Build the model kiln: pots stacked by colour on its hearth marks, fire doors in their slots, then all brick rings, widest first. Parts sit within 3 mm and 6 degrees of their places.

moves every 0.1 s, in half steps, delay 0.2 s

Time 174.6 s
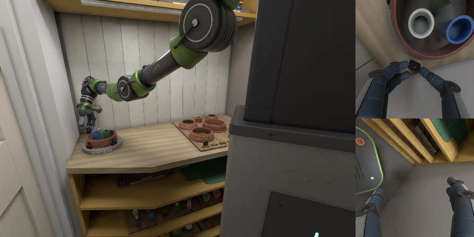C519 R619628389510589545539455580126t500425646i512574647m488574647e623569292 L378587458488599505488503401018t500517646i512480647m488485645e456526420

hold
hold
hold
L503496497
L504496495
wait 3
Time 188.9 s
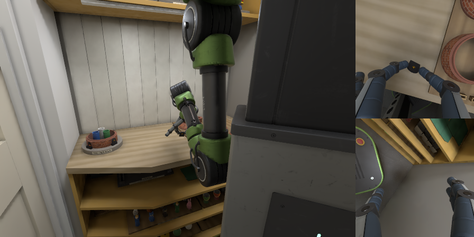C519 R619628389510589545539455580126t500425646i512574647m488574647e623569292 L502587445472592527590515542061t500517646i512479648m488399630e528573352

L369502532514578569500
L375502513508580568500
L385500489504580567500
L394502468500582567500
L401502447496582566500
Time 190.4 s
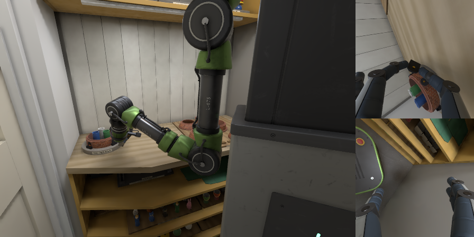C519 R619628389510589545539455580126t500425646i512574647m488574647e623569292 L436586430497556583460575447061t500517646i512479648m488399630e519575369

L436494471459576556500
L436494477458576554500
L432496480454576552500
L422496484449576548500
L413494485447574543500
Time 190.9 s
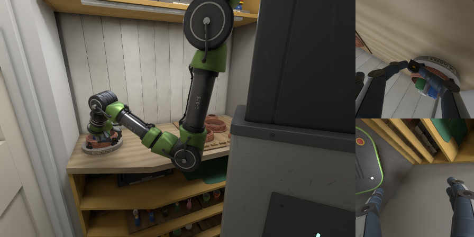C519 R619628389510589545539455580126t500425646i512574647m488574647e623569292 L422586423510579560410534471061t500517646i512479648m488399630e505574374

L402494485453562530500
L401494487462546519500
L418496489475526509500
L441496490
L468498493496502500500
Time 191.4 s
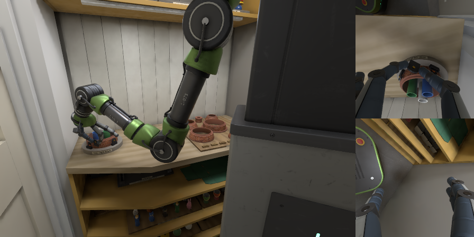C519 R619628389510589545539455580126t500425646i512574647m488574647e623569292 L402585419509597524401507510061t500517646i512479648m488399630e486568380

hold
hold
L503498499
L503498499499500502500
hold
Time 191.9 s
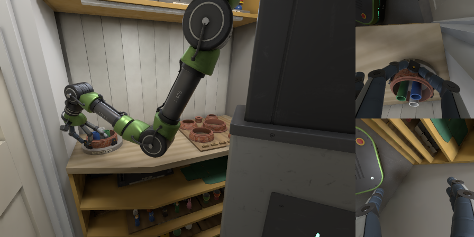C519 R619628389510589545539455580126t500425646i512574647m488574647e623569292 L396585418510597520401507513061t500517646i512479648m488399630e483566381

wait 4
L503496499
hold
hold
L503498499
hold
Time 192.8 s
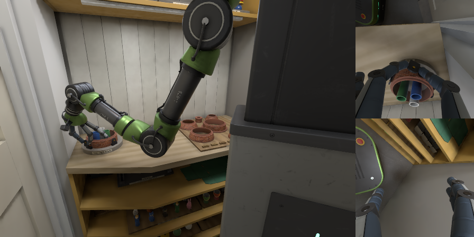C519 R619628389510589545539455580126t500425646i512574647m488574647e623569292 L396585418509598520401506513061t500517646i512479648m488399630e483566381

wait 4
L493500517500498494500
L485502535498498488500
L481504546499496487500
L481506544499496487500
L486506539500496489500
L488504534499498491500
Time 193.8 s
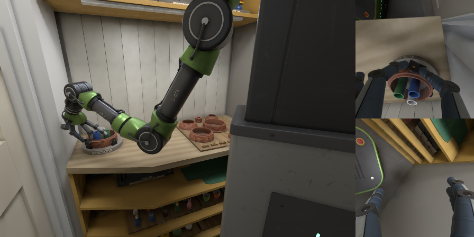C519 R619628389510589545539455580126t500425646i512574647m488574647e623569292 L394586424515597520401513511061t500517646i512479648m488399630e477563385

L489504526499498493500
L492506518
L495510511
L498516504
L500518500
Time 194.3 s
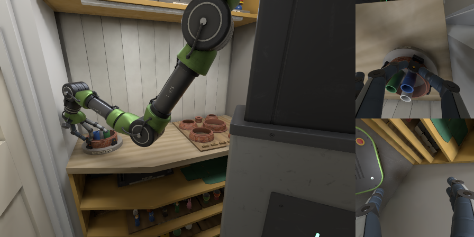C519 R619628389510589545539455580126t500425646i512574647m488574647e623569292 L391588430520596519402519509061t500517646i512479648m488399630e473560388

L501520498
L503520497
L503520497
L501516498
L501512498
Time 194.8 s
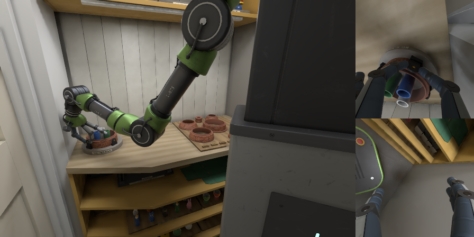C519 R619628389510589545539455580126t500425646i512574647m488574647e623569292 L391592431520596519402519509061t500517646i512479648m488399630e474561388

hold
hold
hold
L503500499501500498500t500502499i500499499
hold
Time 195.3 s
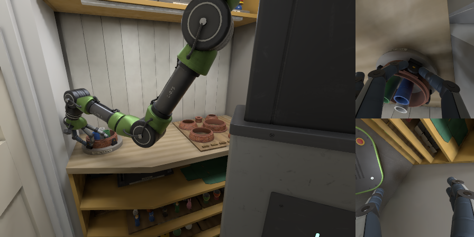C519 R619628389510589545539455580126t500425646i512574647m488574647e623569292 L391594431520596519402519509061t500517646i512479648m488399630e474561387

Li500498499
Lt500502500i500500499
Lt500504501i500501500
hold
hold
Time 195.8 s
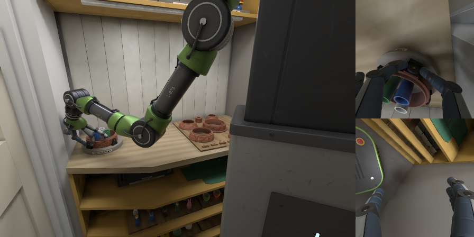C519 R619628389510589545539455580126t500425646i512574647m488574647e623569292 L391594431521596520402520509065t500521645i512478647m488399630e474561387

hold
hold
L501494487m500497498
L506490476
L514490478
L524492489
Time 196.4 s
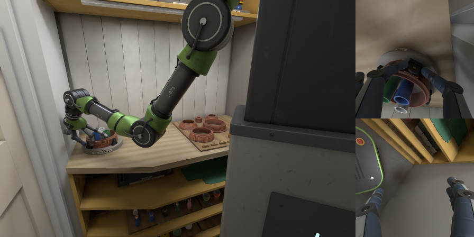C519 R619628389510589545539455580126t500425646i512574647m488574647e623569292 L391594430521596519402519509067t500522646i512478647m488397629e474561387

L520496498
hold
L504498500
L501496498
L499486493
